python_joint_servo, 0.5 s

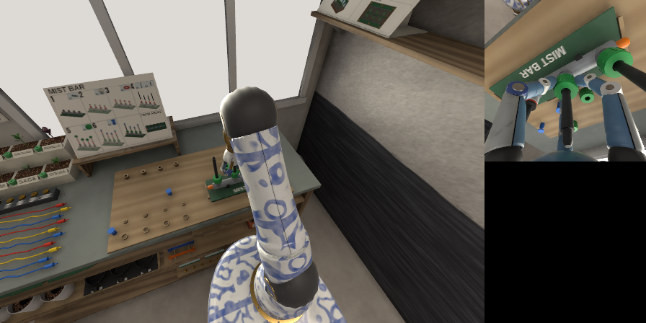R joints -9 32 -15 107 12 43 -43, 509 -19 857, 0 1 -100, 86 50 1, 33, tips 0 -24 146, 22 12 147, -22 11 147. Torso joints 493. Base. Camera 14 124 1515, 62 -22 -75, -34 -94 0
arm.servo_j([-0.159, 0.551, -0.258, 1.870, 0.210, 0.742, -0.744])
arm.gripper.move(0.033)
arm.move_thumb(0.000, -0.024, 0.146)
arm.move_index(0.022, 0.012, 0.147)
arm.move_middle(-0.022, 0.011, 0.147)
torso.move(0.493)
base.move(0.000, 0.000, 0.000)

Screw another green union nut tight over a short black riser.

arm.servo_j([-0.170, 0.552, -0.269, 1.868, 0.217, 0.745, -0.645])
arm.gripper.move(0.039)
arm.move_thumb(0.000, -0.027, 0.146)
arm.move_index(0.025, 0.014, 0.147)
arm.move_middle(-0.024, 0.012, 0.147)
